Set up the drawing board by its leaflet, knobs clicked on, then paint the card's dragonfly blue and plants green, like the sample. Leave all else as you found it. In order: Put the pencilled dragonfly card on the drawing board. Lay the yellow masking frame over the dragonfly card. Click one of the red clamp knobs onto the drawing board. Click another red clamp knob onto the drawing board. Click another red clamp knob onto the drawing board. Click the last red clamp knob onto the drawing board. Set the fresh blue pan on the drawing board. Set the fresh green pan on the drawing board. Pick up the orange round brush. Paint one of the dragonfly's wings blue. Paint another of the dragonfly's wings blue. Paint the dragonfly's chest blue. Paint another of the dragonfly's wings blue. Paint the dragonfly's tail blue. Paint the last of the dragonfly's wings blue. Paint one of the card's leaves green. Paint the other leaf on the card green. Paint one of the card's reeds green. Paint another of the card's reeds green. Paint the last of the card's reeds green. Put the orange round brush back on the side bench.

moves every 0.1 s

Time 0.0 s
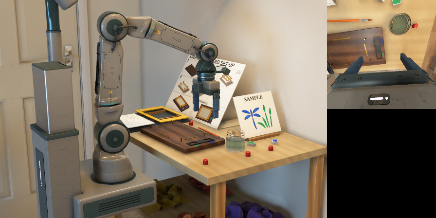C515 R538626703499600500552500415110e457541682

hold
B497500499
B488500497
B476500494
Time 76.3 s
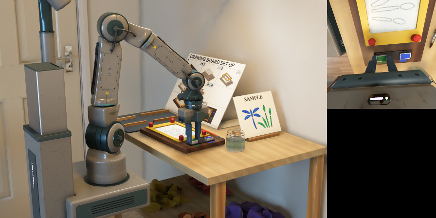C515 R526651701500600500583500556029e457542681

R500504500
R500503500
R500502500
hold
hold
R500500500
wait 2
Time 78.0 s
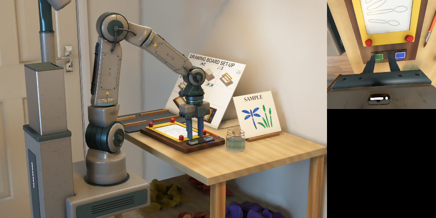C515 R529647704503600495584500555038e457542682

R533485537473504484500
R539492544468504480500
R539499544469504481500e517526588
R536506543474504484500
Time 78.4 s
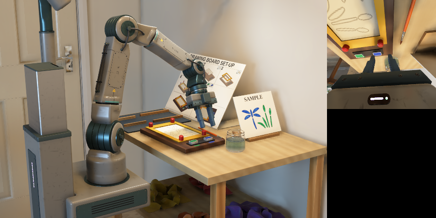C515 R544642720524586455587501550038e463548708

R530512537480503487500
R523516528487502492500
R515515519493501496500
R508509510498500498500
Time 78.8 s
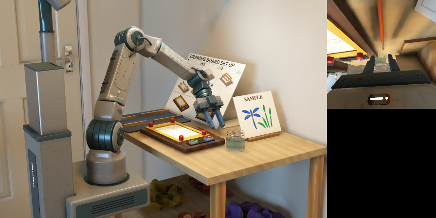C515 R554648732532571437589501546038e468561732

hold
hold
hold
R501508499500500500488
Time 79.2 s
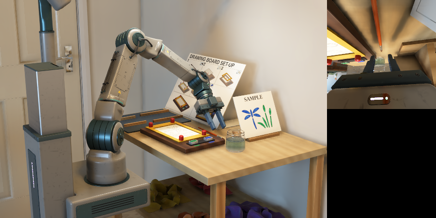C515 R554649733533571437588500547038e469562733

R501516498
R501519499
R501515499
R501512500
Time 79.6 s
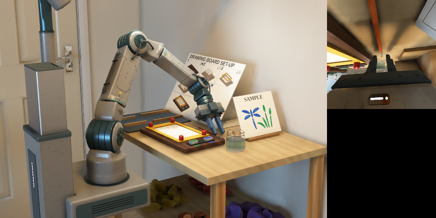C515 R555654732533570437589500547026e470564736

R500510500
hold
R500502499
hold
hold
R500501500
R500500500
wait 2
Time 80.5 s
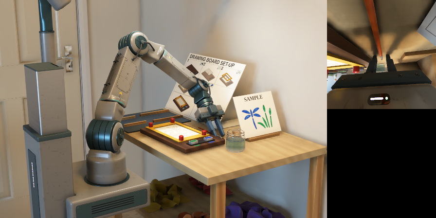C515 R555657732533570437589500547026e471565736

R500499500
hold
hold
hold
R500500500500501500474
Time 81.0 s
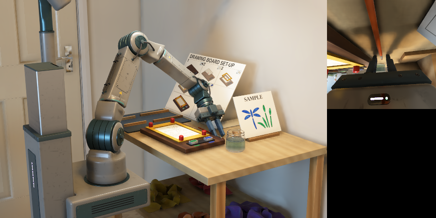C515 R555657733533571437589500547021e471565736

hold
hold
hold
R500498499
R501486497501501499500
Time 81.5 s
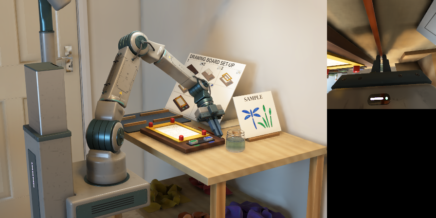C515 R555656732533571437589500546007e471565736

R501471495501502499500
R501458493502504498500
R500454492503507496500
R497458488506513492500
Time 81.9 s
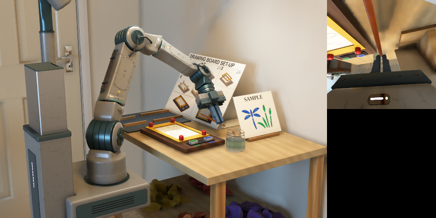C515 R555640730531572438592494539007e468559729

R493466485509519488500e487487483
R488479483511525485500
R485490483513529482500
R486496482514532481500
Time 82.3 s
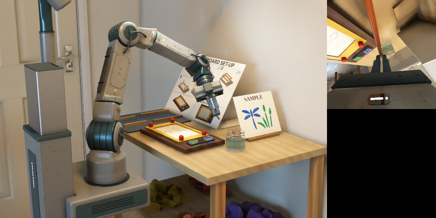C515 R551632724527575439596472507007e463554722

R488496483515532481500
R491496484515531481500
R494496485515531481500
R497496486514531482500
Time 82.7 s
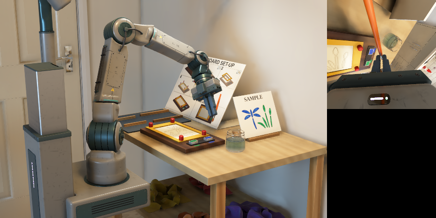C515 R547630716522581446573450454007e459550716

R500496487514531482500e494495492
R504496488514531481500e494496494
R507496489515531480500e495497495
R511495491515531481500e497498496
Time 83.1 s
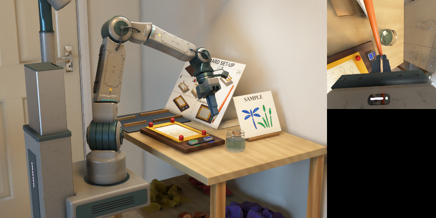C515 R548629712522585452536447423007e457548713

R513495491515531481500
R517495492514531481500
R519495492514531481500
R522495493515531481500
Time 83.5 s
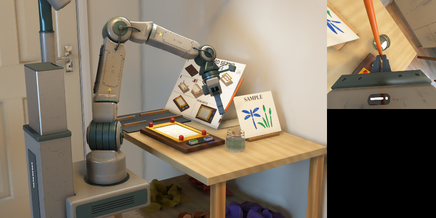C515 R555627708526588460479465409007e457549714

R523495491515531480500
R523497485514530481500
R521499479513527483500
R517500475510521486500
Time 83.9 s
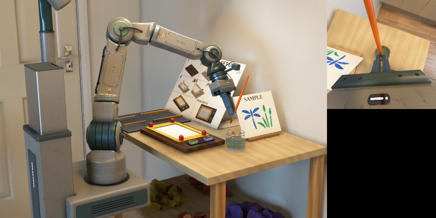C515 R563626703533588464441489420007e460551717

R511501477507515490500
R505501486503508495500
hold
R500500500500500500500
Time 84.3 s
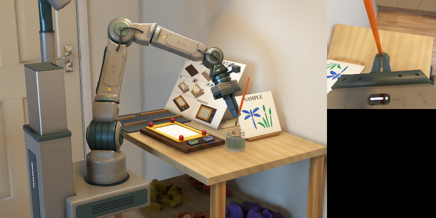C515 R566626697536587465430500428007e461551717

hold
R500501500
R499508501
R499517502
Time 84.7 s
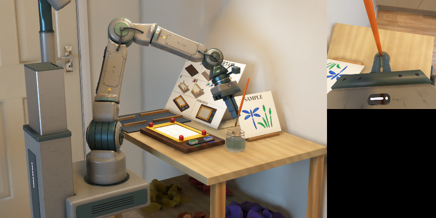C515 R566628697536587465430500428007e461551718

R500526501
R501530500
R502530498
R501528499
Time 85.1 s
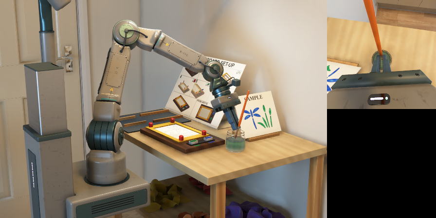C515 R567639697536587465430500428007e464554722

R500521500
R500513500
hold
R500499500
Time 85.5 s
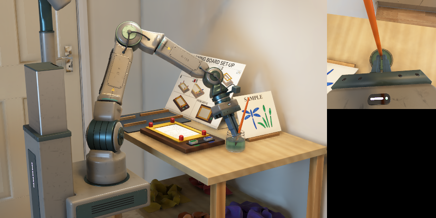C515 R567645697536587465430500428007e467555724

R500488500
R499478500
R499470500e488494493
R498468501
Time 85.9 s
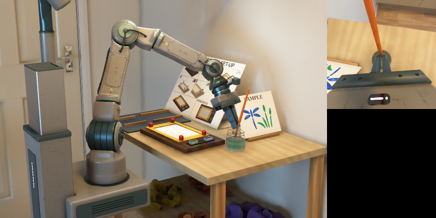C515 R566636697536587465430500428007e464553721

R498468502
R496471503499501499500
R486482508496501496500
R474494514492500492500
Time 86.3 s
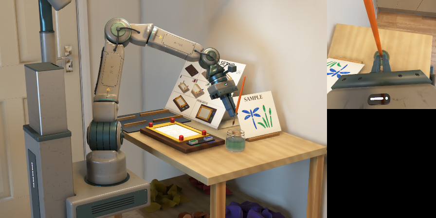C515 R563626699539584462430500429007e457551719

R463506519487500487500
R458513521484500485500
R461518520486500487500
R467522516491500491500
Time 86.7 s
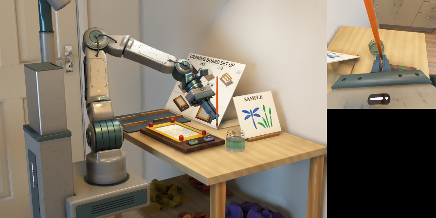C515 R547631707553567448430500428007e434562736

R475524511495500495500
R480523510498500497500
R489514506
R496506502500500500500
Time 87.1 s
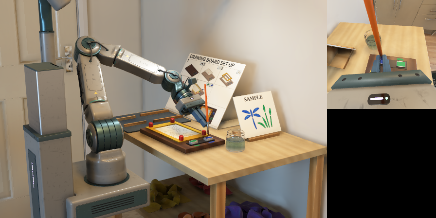C515 R540639711556563446430501428007e424571743

hold
hold
R500502500
R501505500
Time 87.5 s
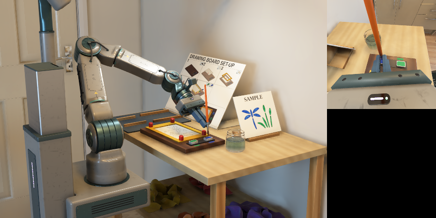C515 R540639711556563446430500428007e425571743

R501506500
R500505500
hold
R500501500
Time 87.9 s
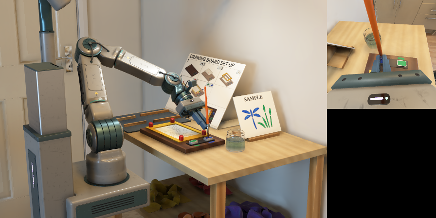C515 R540641711556563446430500428007e425572744

hold
hold
R499501501
R497501503
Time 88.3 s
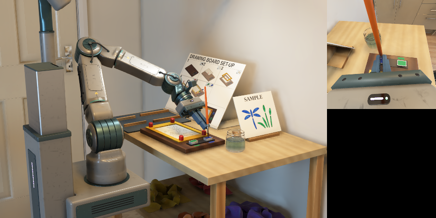C515 R540641711556563446430500428007e425572744

R496502504
R495503505
R496503504
R496503504
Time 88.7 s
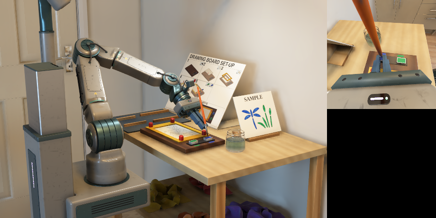C515 R538641713556562446430500428007e423573745

R497503504
R497503503501500502500
R499501501506500506500
R502499499511500510500
